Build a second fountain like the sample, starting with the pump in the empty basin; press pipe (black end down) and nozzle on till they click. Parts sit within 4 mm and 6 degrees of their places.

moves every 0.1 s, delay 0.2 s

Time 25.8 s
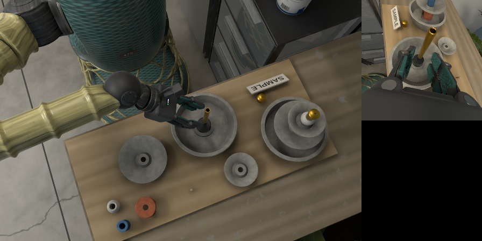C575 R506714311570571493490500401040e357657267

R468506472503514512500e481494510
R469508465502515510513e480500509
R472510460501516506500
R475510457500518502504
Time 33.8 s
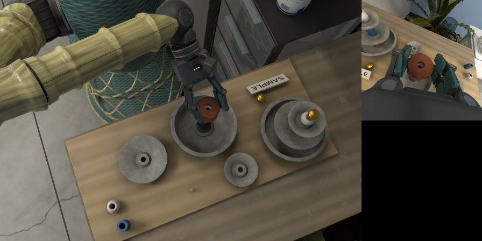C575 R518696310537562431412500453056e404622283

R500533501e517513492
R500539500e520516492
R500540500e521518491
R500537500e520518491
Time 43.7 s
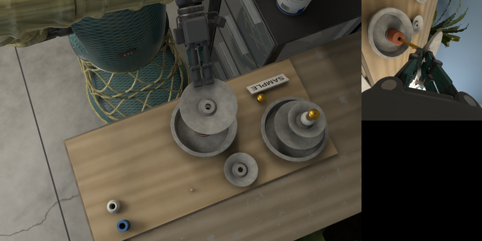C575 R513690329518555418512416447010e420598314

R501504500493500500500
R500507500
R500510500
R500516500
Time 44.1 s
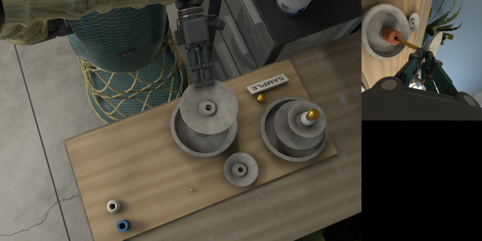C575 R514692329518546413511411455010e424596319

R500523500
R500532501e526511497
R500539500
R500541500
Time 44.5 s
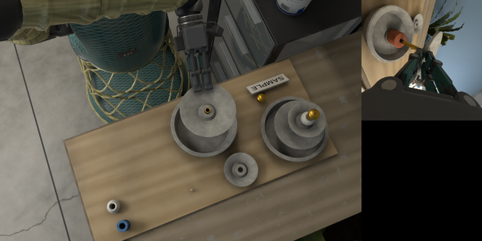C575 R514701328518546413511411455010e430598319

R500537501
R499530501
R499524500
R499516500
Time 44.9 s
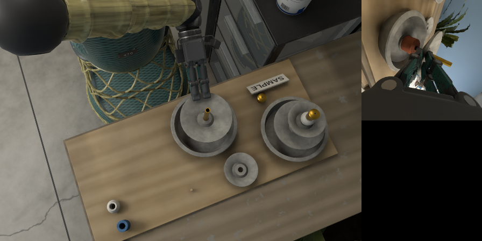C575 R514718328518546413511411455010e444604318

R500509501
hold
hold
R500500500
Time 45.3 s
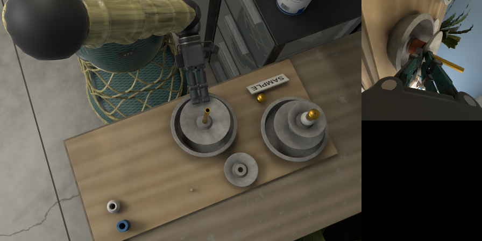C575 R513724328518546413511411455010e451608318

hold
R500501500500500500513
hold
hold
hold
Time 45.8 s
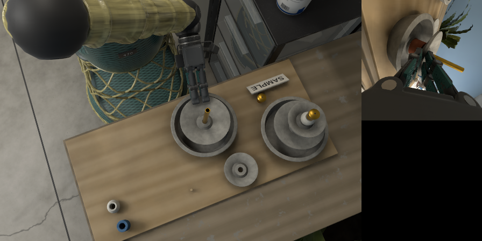C575 R513724329518546413511411456018e451608318

R500499501
R499497506
R496493512500501500500
R490487518501504499500
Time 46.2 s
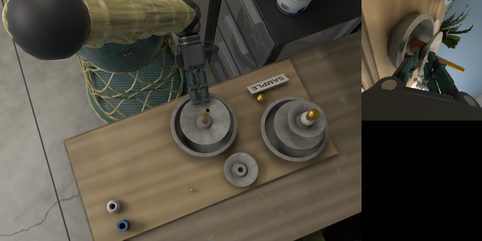C575 R513724329518546413511411455023e451608318

R483482520503508498500
R471479510504512497500
R461478496506516495500
R458483481508517494500e450495474
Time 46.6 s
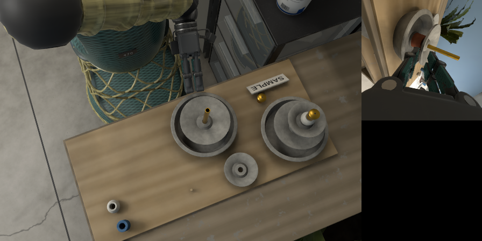C575 R508718336512548413506412452023e449605321

R461490471508517494504e446502466
R467496464509516493500e443508464
R471500460510514492511e439512462
R473502457510513491500e437517462
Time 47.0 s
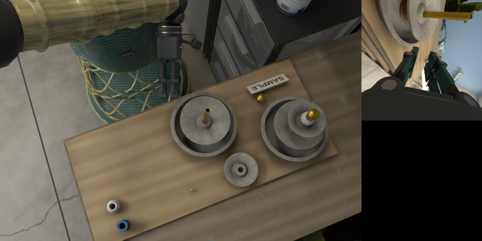C575 R491712327497558418485419443027e429603311

R476505456511512490509
R480507456510510488500
R481508456510509486510
R483508455509507485500
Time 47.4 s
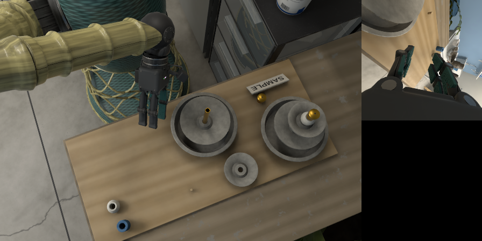C575 R480713308492571430463433436046e401610294

R484508455507506484500
R486509456506504483500e431543483
R487508457505503482500e432546488
R486509457503503482500e435546494
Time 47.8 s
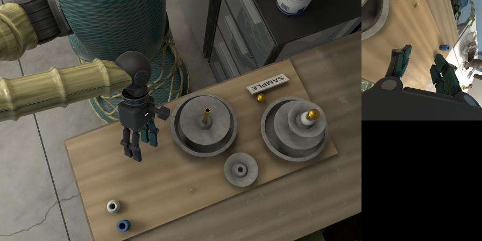C575 R472717288502580441443453433057e370625283

R487508458501503481500e439546499
R488507458500503481500e442546502
R486506458499503481500
R485506458497503481500
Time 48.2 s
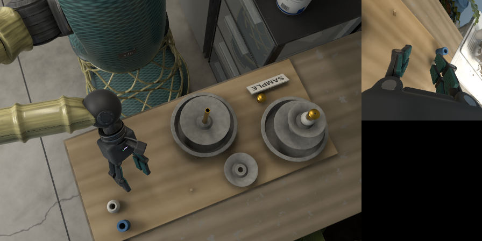C575 R466721269522580444429474435057e342645279

R485505459496503482500
R487503464497502484500
R488501470497502487500
R491500479497502491500
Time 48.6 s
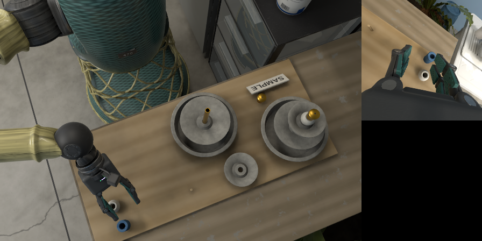C575 R459725251539570441421492439057e320664283

R495500488497501495500
R499500495498500497500
hold
R501499500
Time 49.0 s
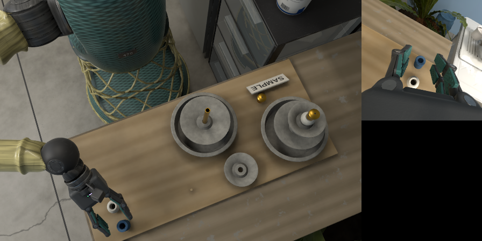C575 R456725243546563438420500440057e311673287

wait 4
R501499501
hold
R501499500
hold
hold
hold
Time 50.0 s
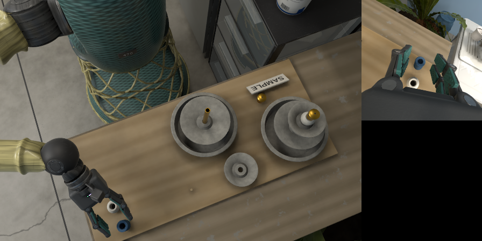C575 R456725243547563437420500440057e310674287

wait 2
R502503497
R504508494
R507515490
R508520489
R506520491
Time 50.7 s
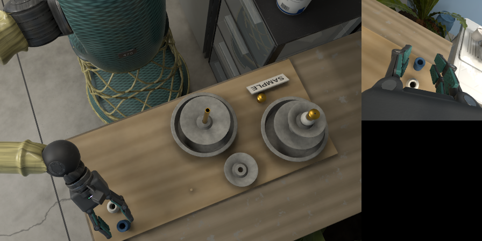C575 R457726242547563438420500440057e311674286

R503517495
R502511497
R502507499
hold
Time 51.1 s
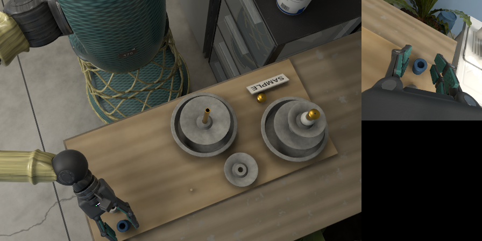C575 R459735238546563438420500440057e315676283

hold
hold
R500500500500500500460
R501500500500500500460
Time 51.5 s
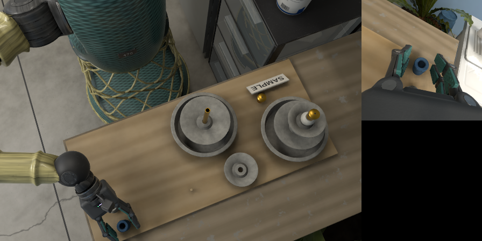C575 R460737237547563437420500440057e315677282

R501500500500500500460
R500500500500500500469
R500500500
hold
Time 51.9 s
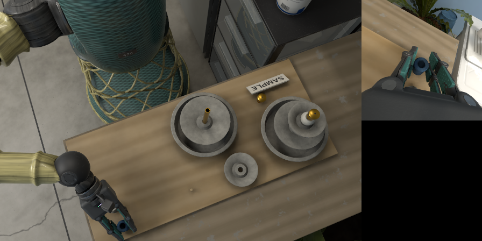C575 R460737237547563437420500440030e315677282

hold
hold
R501495501
R503488503
R508478510e506490499
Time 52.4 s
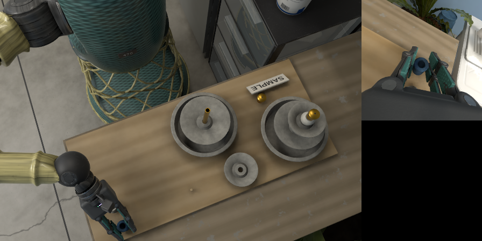C575 R460737237547563438420500440030e315677282

R514470518e511485497
R521467526
R527467533
R530469536
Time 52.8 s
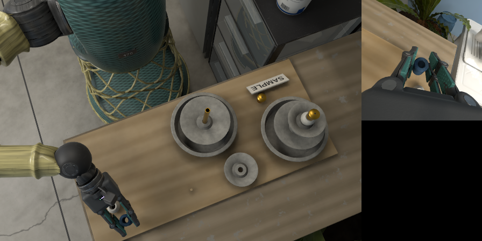C575 R464726243547563437420500440030e318673282

R530471537
R531473538
R531474539
R531475539e543469495
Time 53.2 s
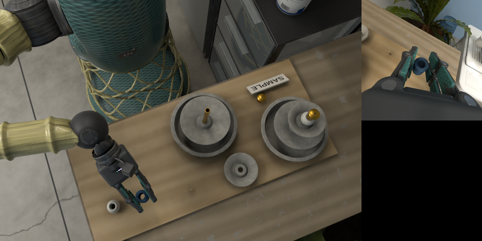C575 R477713259546563437420500441030e330659278

R531476539500501501500e545468496
R532477539
R532477540500500500500
R531477541
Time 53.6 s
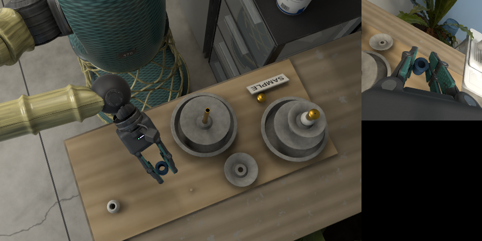C575 R490702276545563437419499441030e349645276

R531478540
R532480540
R532482540
R529486536e543479511
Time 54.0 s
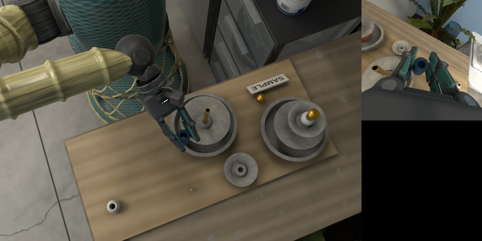C575 R504692294545563437419500441030e369630279

R524492530
R516497520
R509498512
R504499505
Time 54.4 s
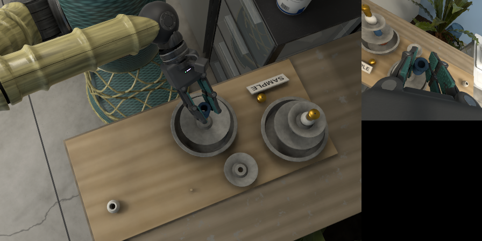C575 R515687308545563437419500441030e388620285

hold
hold
hold
R500500501
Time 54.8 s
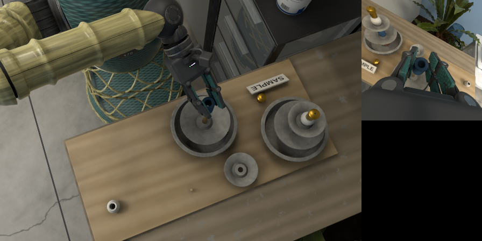C575 R517687310546563437419500441030e392618286

hold
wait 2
R500501500
hold
hold
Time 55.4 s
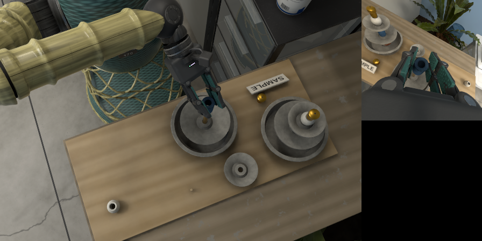C575 R517687310546563437419500441030e392618286

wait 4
R501500500
R502502499
R502506499
R501510500
R500514500
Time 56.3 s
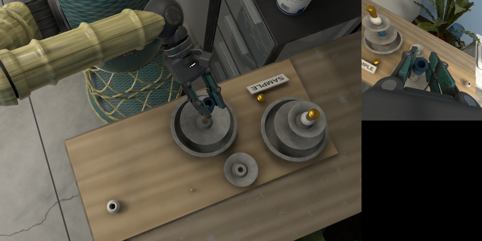C575 R517688310546563437419500441030e393618286

R500518500
R500527500
R501535501
R500538501
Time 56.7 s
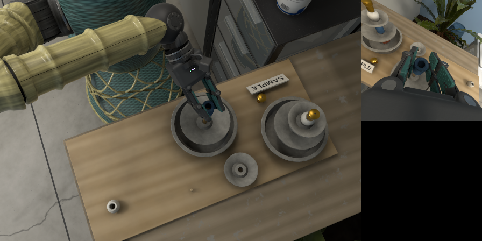C575 R518694310546563437419500441030e395620284

R500535500e518516488
R500529501
R500523500
R500515501
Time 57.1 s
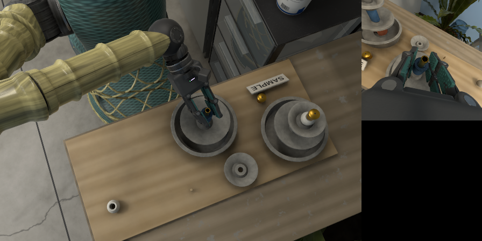C575 R518709310546563437419500441030e403625280

R500509501
R500504500
hold
hold
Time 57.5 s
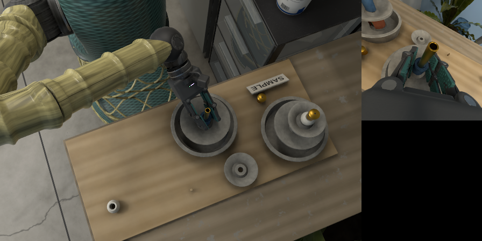C575 R518717310546563437419500441030e407629278

R500501500501500500522
hold
hold
hold
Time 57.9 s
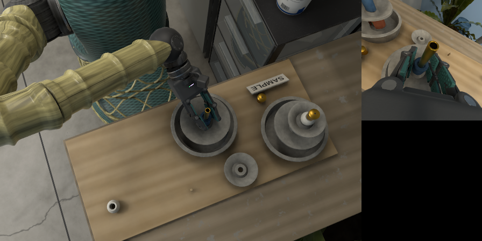C575 R518717310546563437419501441042e407629277

R500497501
R500492501
R501482498
R504471494
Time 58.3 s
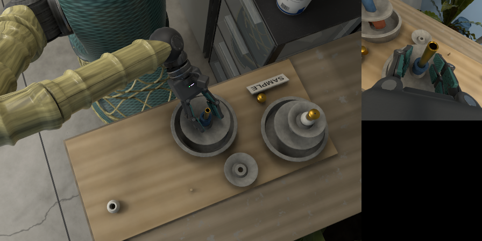C575 R518716310546563437419501441052e407629278

R510465487500498501500
R517464478501495502500
R523472470502491503529
R526485464503488504500
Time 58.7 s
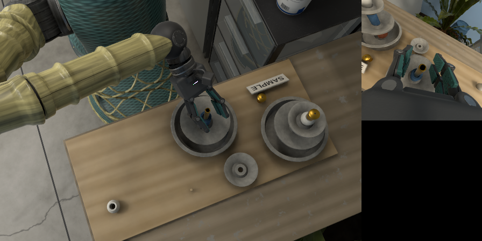C575 R521704306547564439421500439052e401625280

R527503464504485505540
R526520466504484505538e495534476
R522532471504483505517e499538475
R518540477504483505500
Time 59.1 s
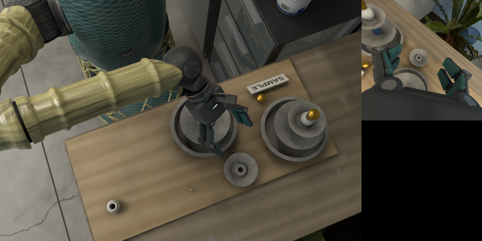C575 R532700291552570452433498425098e394631275

R514544483504484505500
R512547487504484504500
R510544490503486504500
R506538492502490503500
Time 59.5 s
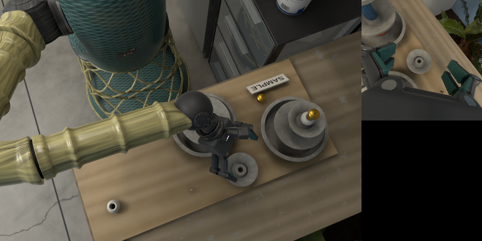C575 R539717282556577469454498411112e395646266

R504528496502493502500
R502518498501496501500
R501509499501498501500
hold
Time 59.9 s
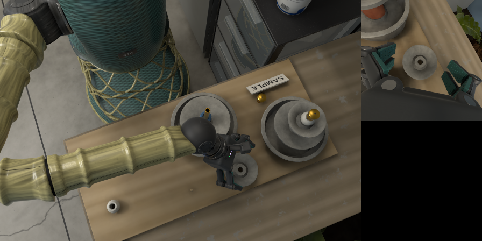C575 R542732279556580480467500406112e397657261

R500500501500500500500
hold
hold
hold
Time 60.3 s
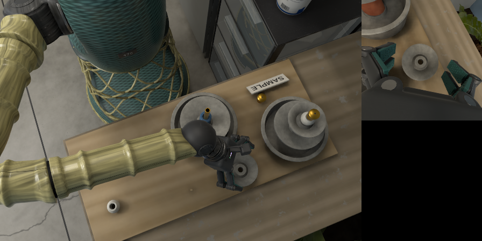C575 R542733279556581481468500405112e397658260

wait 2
R504502499e503505498
R508504497
R511508495
R513511494
R510513496
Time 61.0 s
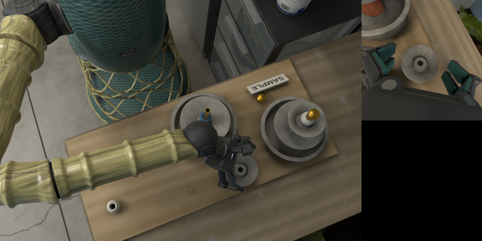C575 R544734278556581481468500405112e398660260

R506513498
R503509499
R501505500
R500502500
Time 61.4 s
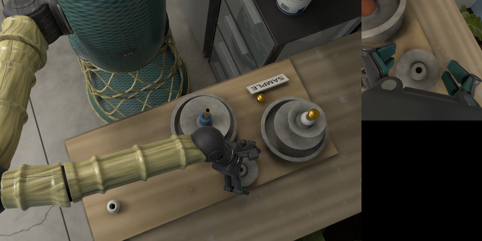C575 R548739276556581481468500405112e403663259

hold
R500500500500500500460
R501500500500500500460
R501500500500500500460
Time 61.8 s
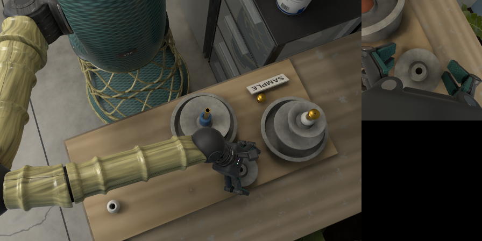C575 R548741276556581481468500405112e403664259

R500500500500500500460
R500501500500500500490
R500501500500500500490
R500501500500500500490
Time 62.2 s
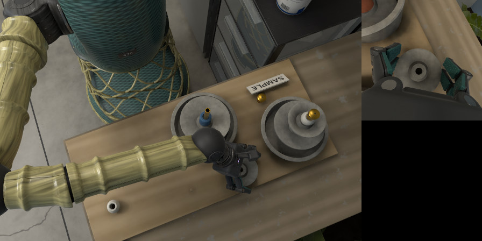C575 R548741276556581481468500405096e403664259

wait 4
R500497500
R500492501
R499483502
R498475503500501500500
R495466505500502500500
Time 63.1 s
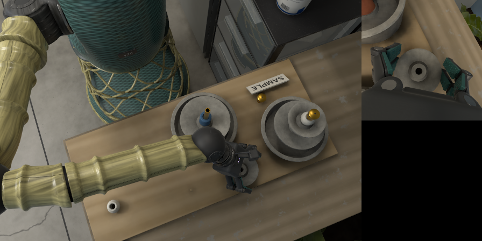C575 R548739276556581481468500405096e403663259

R491459509500502500500
R488456513500502500500e486477510
R485455517500503501500e486476511
R483456520500503501500
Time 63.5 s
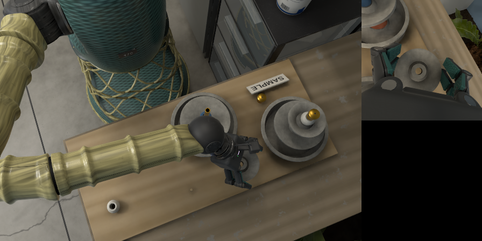C575 R545723279556580479465500406096e399655262

R481457522500503500500
R478460525500503500500
R477463528500503501500
R476468531500503501500
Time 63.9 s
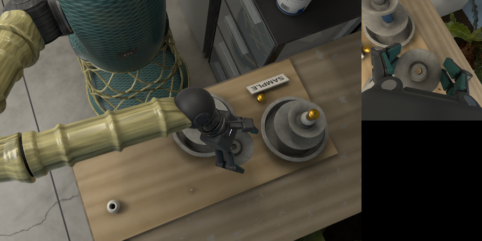C575 R537704288555580477461500408096e392643268

R475475534500503501500
R477486531501502500500
R480495526501502500500e488492507
R486500518
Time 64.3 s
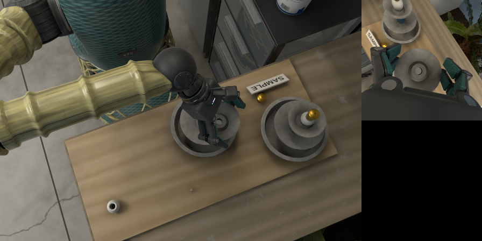C575 R527691301554580474457500410096e384632275

R492501511
R496502506
hold
hold
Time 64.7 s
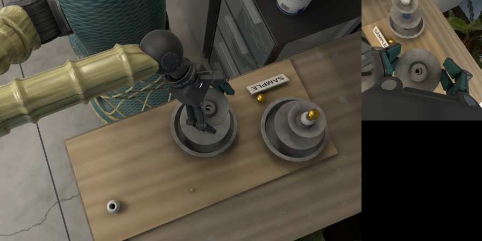C575 R521691308553581474456500410096e381630277

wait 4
R501500500
R502502500
R502505501
R501509501
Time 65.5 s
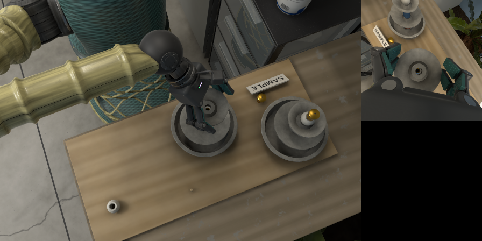C575 R521692308553581474456500410096e381630277

R500512501
R500516500
R500522500
R499526501
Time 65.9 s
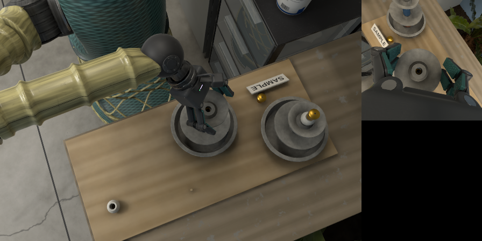C575 R522696308553581474456500410096e382631276

R500524501
R500519501
R500513500e504508495
R499507500
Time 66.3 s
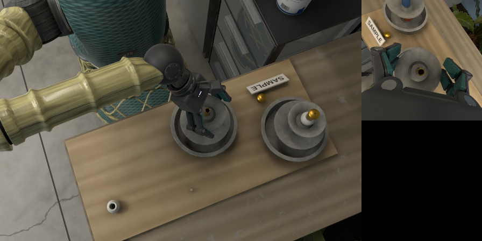C575 R522707309553581474456500410096e384633274

R499503500
hold
hold
hold
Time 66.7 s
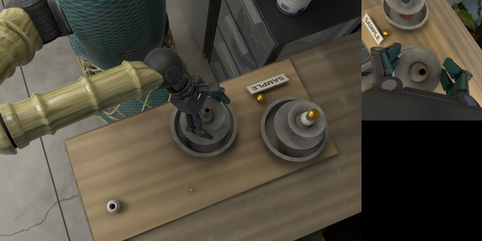C575 R521710309553581474456500410096e385636273

R501501500500500500515
hold
hold
hold
R498496501
